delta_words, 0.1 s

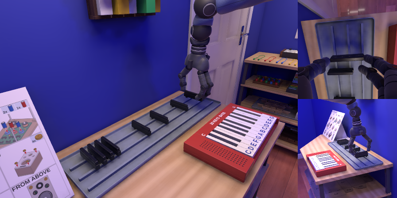R 189 353 802, -4 100 5, 62 6 -78, 80, tips 0 -57 177, 15 51 178, -15 40 177. Base. Camera 438, -1 43 90, 100 3 0

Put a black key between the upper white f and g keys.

R right 38 up 18 near 29 tipaway 0 close 16t500511500i500487499m500497500 B500500500
